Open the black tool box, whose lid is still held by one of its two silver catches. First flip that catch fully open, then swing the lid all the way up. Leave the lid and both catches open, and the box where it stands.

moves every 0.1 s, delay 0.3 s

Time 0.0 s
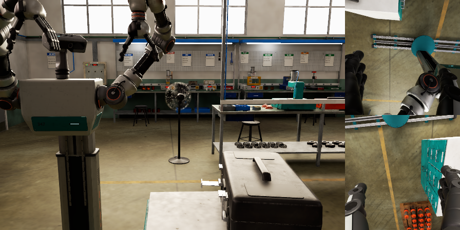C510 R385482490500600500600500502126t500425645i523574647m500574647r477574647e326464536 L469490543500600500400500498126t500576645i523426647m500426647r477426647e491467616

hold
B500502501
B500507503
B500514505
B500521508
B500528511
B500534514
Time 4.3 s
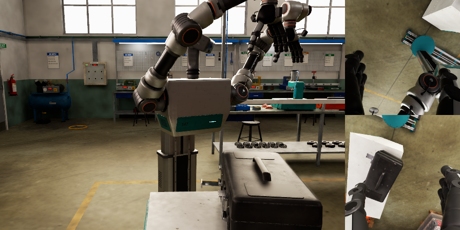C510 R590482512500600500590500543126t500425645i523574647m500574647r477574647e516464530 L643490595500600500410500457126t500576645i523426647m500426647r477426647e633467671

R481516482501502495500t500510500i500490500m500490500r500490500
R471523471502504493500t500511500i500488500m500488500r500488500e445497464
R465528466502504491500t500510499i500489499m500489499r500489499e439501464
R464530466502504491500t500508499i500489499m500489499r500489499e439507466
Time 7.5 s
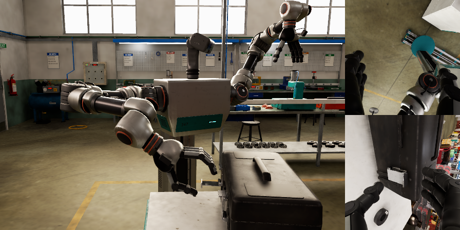C510 R522578426582556492556417496067t500457645i523541646m500541646r477541646e418529494 L643490595500600500410500457126t500576645i523426647m500426647r477426647e633467671

R500502499500501499500
hold
hold
R511504500
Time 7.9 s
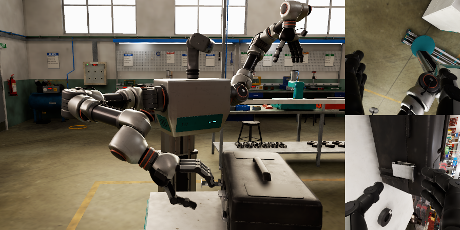C510 R521582424584553491553415494067t500457645i523541646m500541646r477541646e418532493 L643490595500600500410500457126t500576645i523426647m500426647r477426647e633467671

R522509499e515496491
R524514498e517499490
R518516497
R510516498
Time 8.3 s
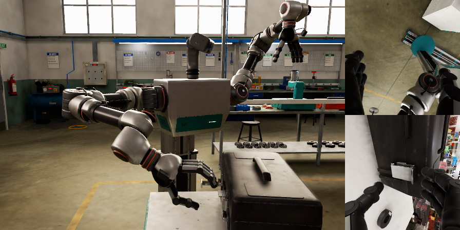C510 R525584424584553491553415494067t500457645i523541646m500541646r477541646e421532491 L643490596500600500410500457126t500576645i523426647m500426647r477426647e633467671

R503513500
R499510501
R499508501500500501500
R496506500m500494500
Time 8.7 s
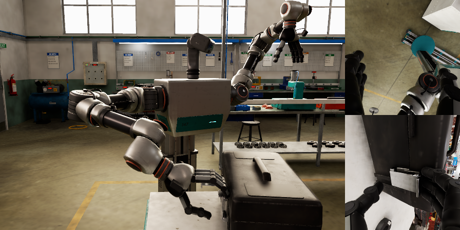C510 R531590423585552491552415494070t500457645i523542646m500545646r477543646e426534488 L643490596500600500410500457126t500576645i523426647m500426647r477426647e633467671

R491506501m500492500r500494500
R485507502m500490500r500492500
R481509502i500497500m500488500r500491500
R480513502m500487501r500490500
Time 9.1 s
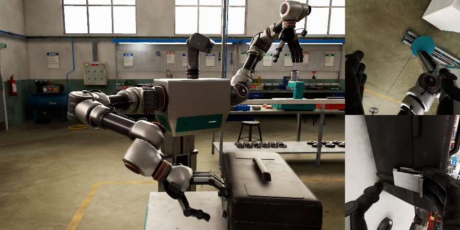C510 R529591423585552490552415495074t500457645i523543647m500548646r477547646e424535489 L643491596500600500410500457126t500576645i523426647m500426647r477426647e633467671

R481513501i500499500m500495500r500497500
R483515502m500498500r500501500
R486517503m500501500r500503500e495503503
R490519502m500501500e497505502
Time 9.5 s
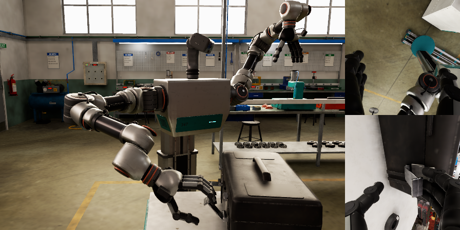C510 R521595424584553491553415494063t500457645i523541647m500538647r477538646e420537492 L643490595500600500410500457126t500576645i523426647m500426647r477426647e633467671

R493520500m500502500e499508501
R496518499m500502500e502507499
R499512500m500502500
R499499507500500499500
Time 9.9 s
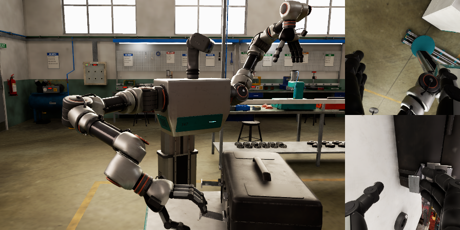C510 R516603425584553491553415494065t500457645i523541647m500539647r477541646e419540493 L643490596500600500410500457126t500576645i523426647m500426647r477426647e633467671

R500486514500500498500
R508483521499500496500m500497500
R518487529499500494500m500499500
R521482533499500493500
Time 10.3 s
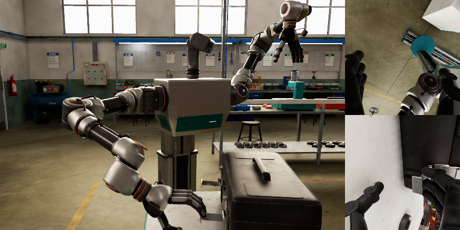C510 R516603427585552491551414494068t500457645i523542646m500542647r477542646e416540494 L643491595500600500410500457126t500576645i523426647m500426647r477426647e633467671

R521473534500500493500e488490509
R522468532500500493500e492487506
R524469527499500493500
R526477520499500494500
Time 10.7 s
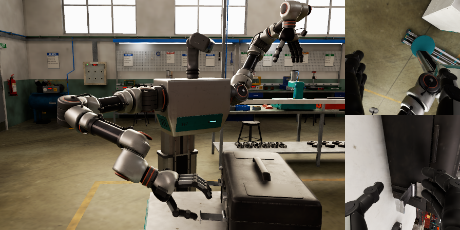C510 R524594441589543490543410495067t500457645i523542646m500542647r477542646e411538498 L643490595500600500410500457126t500576645i523426647m500426647r477426647e633467671

R528485512500499495500
R526494505500499497500
R522499500
R515500499
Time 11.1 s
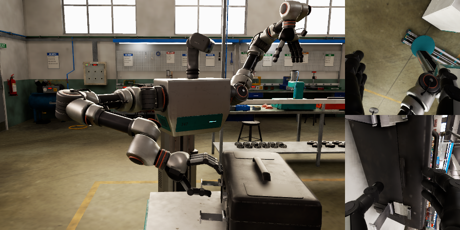C510 R536584450593535489535406496067t500457645i523542646m500542647r477542646e412534497 L643490596500600500410500457126t500576645i523426647m500426647r477426647e633467671

R508500499
R503500500
hold
hold
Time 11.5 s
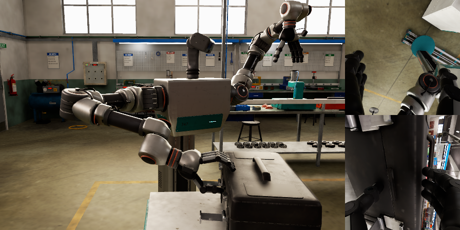C510 R543583450593534490534406497067t500457645i523542646m500542647r477542646e418533493 L643490596500600500410500457126t500576645i523426647m500426647r477426647e633467671

hold
R502493499500501500500
R503484499
R504474499500501500500
R505467500t500502500e504472501
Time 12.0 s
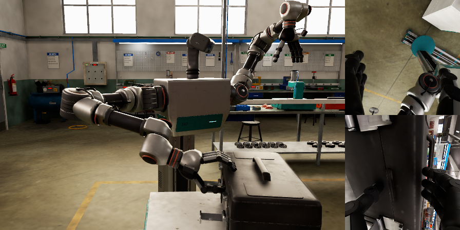C510 R543583450593535489534406496067t500457645i523542646m500542647r477542646e418531493 L643490595500600500410500457126t500576645i523426647m500426647r477426647e633467671

R509459500t500505500
R514455499t500506500
R518455498t500507500
R522457497t500507500
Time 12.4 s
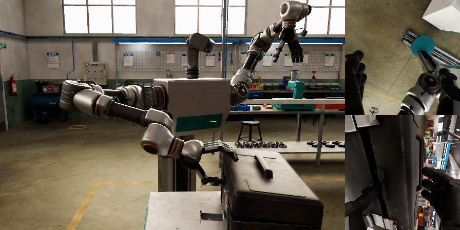C510 R544571449593534488534406496072t500453645i523542646m500542647r477542646e419520494 L643490595500600500410500457126t500576645i523426647m500426647r477426647e633467671

R525461497500500500500
R527466497500500502500t500505500
R529473496501500505500t500504500
R531480496501500508500
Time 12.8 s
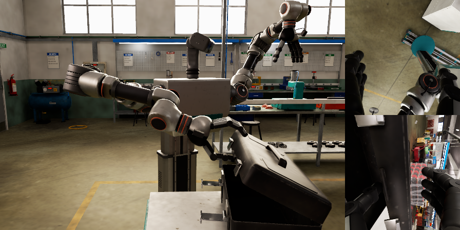C510 R552552448593535488535406496068t500456645i523542646m500542647r477542646e426507493 L643490596500600500410500457126t500576645i523426647m500426647r477426647e633467671

R535487496501500512500
R538493496502501516500t500501500e552471498
R538497496502501518500e554478498
R535499495502500518500e555482499
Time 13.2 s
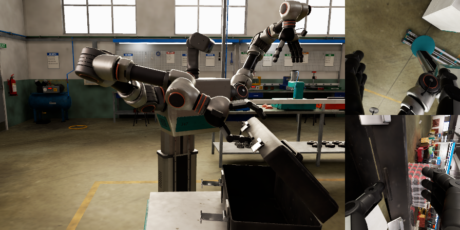C510 R565542447589544489544410495065t500459645i523542646m500542647r477542646e442493492 L643490595500600500410500457126t500576645i523426647m500426647r477426647e633467671

R531500496502500517500t500499500e554486501
R528502497501501516500e551492502
R526502497501501515500t500498500e549497503
R526502497501500514500e549501503
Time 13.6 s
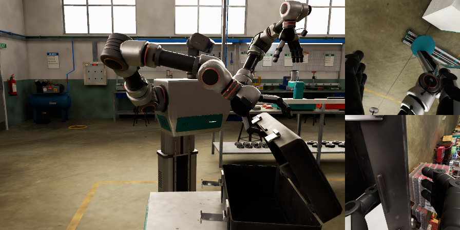C510 R580541445574566492566425492065t500459645i523542647m500542647r477542646e466486491 L643490595500600500410500457126t500576645i523426647m500426647r477426647e633467671

R527503497501500510500e545505502
R528504497500500506500t500499500e539508502
R527507497t500499500e533510502
R526508497
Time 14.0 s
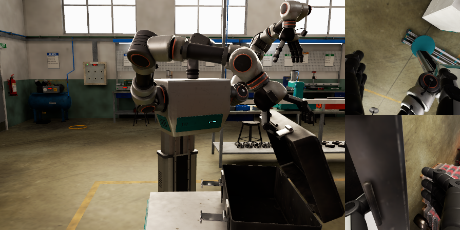C510 R592542443558581493580441490066t500458645i523542647m500542647r477542646e487487492 L643490596500600500410500457126t500576645i523426647m500426647r477426647e633467671

R525507496
R523507496
R520507497
R517507498
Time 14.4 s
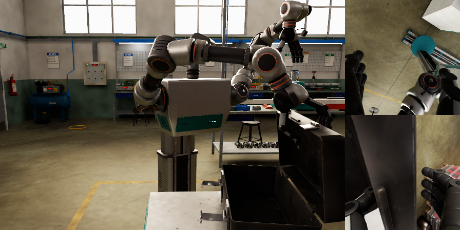C510 R603546442555583493582444490067t500457645i523542647m500542647r477542646e501492492 L643490596500600500410500457126t500576645i523426647m500426647r477426647e633467671

R513506498
R510504499
R508503499
R507503499
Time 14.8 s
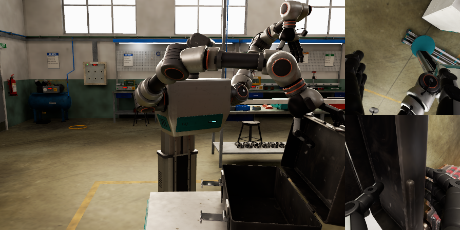C510 R612549441555583493582444490067t500457645i523542647m500542647r477542646e509498493 L643490595500600500410500457126t500576645i523426647m500426647r477426647e633467671

hold
hold
hold
R500500500
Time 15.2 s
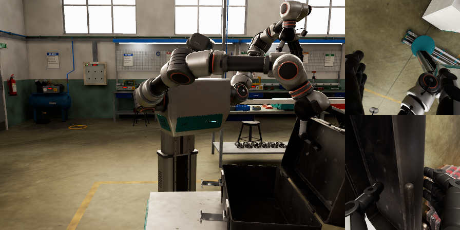C510 R615550440555583493582444490067t500457645i523542646m500542647r477542646e513500493 L643490596500600500410500457126t500576645i523426647m500426647r477426647e633467671

R500499500t500497500i500503500m500502500r500502500
R502495500t500491500i500508500m500508500r500508500
R501491500t500486500i500514500m500514500r500514500
R494488501t500482500i500517500m500517500r500517500e496489503
R484484502t500480500i500518500m500517500r500519500e483482501
